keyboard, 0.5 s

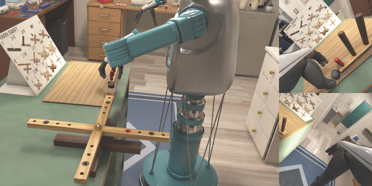R 75 421 1786, 0 100 0, -98 0 19, 96, tips 15 -12 123, 21 106 124, 4 106 125. L -89 567 1269, 0 100 0, 100 0 -6, 57, tips 16 -11 125, 24 -83 126, 7 -82 125. Base. Camera 1436, 4 46 89, 100 -8 0

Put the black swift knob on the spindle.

L> a1 f14 x10 thumb 0 -7 0 index 0 4 0 middle 0 5 0
